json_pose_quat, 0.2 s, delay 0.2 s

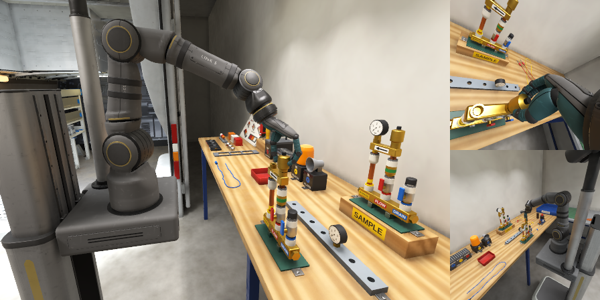R 458 -106 261, 0 2 -100, 73 -68 -1, 25, tips 12 20 104, 20 58 106, 5 57 106. Base. Camera 188 -637 447, 20 94 -27, 98 -21 -1
{"arm": {"position": [0.458, -0.106, 0.261], "rotation": [0.008, -0.917, -0.398, -0.001], "gripper": 0.025, "thumb": [0.012, 0.020, 0.104], "index": [0.020, 0.058, 0.106], "middle": [0.005, 0.057, 0.106]}, "base": [0.000, 0.000, 0.000]}

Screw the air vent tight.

{"arm": {"position": [0.460, -0.107, 0.261], "rotation": [0.001, -0.998, 0.062, 0.001], "gripper": 0.010, "thumb": [0.015, 0.037, 0.100], "index": [0.019, 0.050, 0.104], "middle": [0.005, 0.049, 0.103]}}
